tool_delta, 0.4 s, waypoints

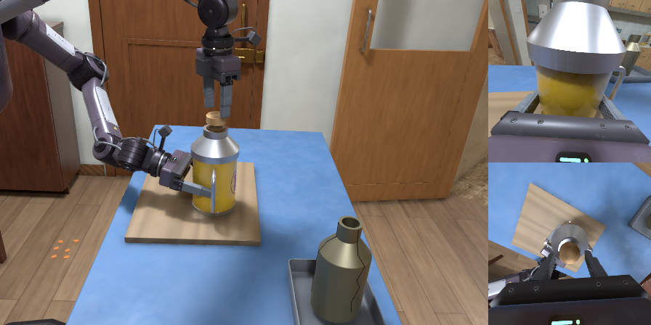R -42 340 926, 1 100 1, 56 0 -83, 58. L -44 530 924, 96 21 -17, -17 0 -99, 102. Base. Camera 613, 2 46 89, 100 -5 0

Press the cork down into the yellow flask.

R499500499500500500500 L500500500500499500490 B500501500
